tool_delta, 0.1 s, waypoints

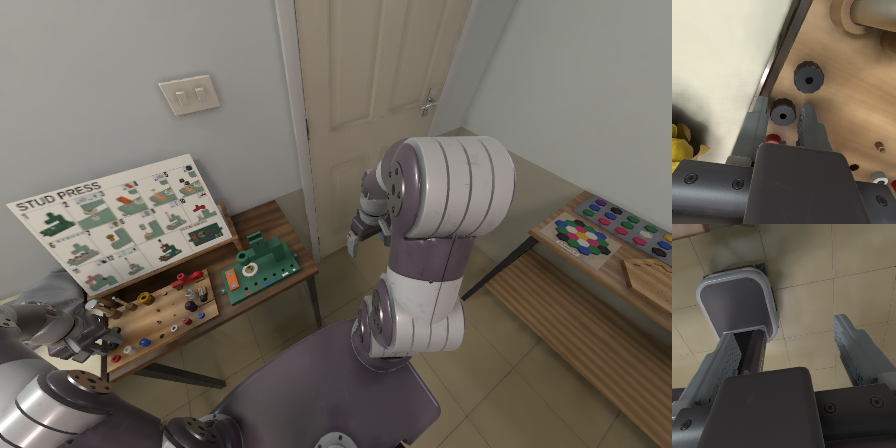R 92 539 369, 0 100 0, 86 0 52, 94. L -649 719 143, 0 100 0, 70 0 71, 31. Base. Camera 734, 0 77 64, 100 0 0

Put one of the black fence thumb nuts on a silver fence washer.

R500500500500500500500 L500499500500500500484 B500499500
